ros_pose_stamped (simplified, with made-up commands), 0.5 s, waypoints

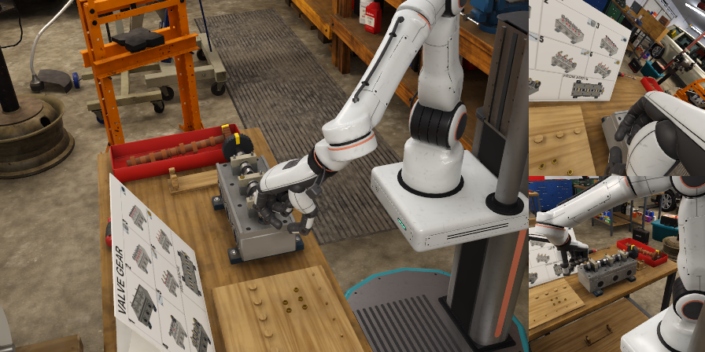R 514 212 146, -1 -1 -100, 70 -72 0, 2, tips 24 49 155, 25 84 157, 9 62 105, -14 58 93, -31 55 85. Base. Camera 758 1172 958, -17 -81 -56, -97 24 -5
pose: {position: {x: 0.5138, y: 0.2121, z: 0.1463}, orientation: {x: 0.927, y: 0.376, z: -0.009, w: 0.003}}
gripper: {position: 0.0025}
thumb: {thumb_x: 0.0241, thumb_y: 0.0492, thumb_z: 0.1547}
index: {index_x: 0.0252, index_y: 0.0840, index_z: 0.1573}
middle: {middle_x: 0.0092, middle_y: 0.0619, middle_z: 0.1052}
ring: {ring_x: -0.0142, ring_y: 0.0575, ring_z: 0.0932}
little: {little_x: -0.0307, little_y: 0.0550, little_z: 0.0848}
base: {forward: 0.0000, left: 0.0000, turn_left: 0.000}

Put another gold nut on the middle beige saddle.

pose: {position: {x: 0.5095, y: 0.2393, z: 0.0928}, orientation: {x: 0.725, y: 0.689, z: -0.001, w: 0.000}}
thumb: {thumb_x: 0.0242, thumb_y: 0.0500, thumb_z: 0.1548}
index: {index_x: 0.0251, index_y: 0.0835, index_z: 0.1571}
middle: {middle_x: 0.0091, middle_y: 0.0622, middle_z: 0.1056}
ring: {ring_x: -0.0143, ring_y: 0.0580, ring_z: 0.0929}
little: {little_x: -0.0301, little_y: 0.0555, little_z: 0.0845}
base: {forward: 0.0000, left: -0.0001, turn_left: 0.000}
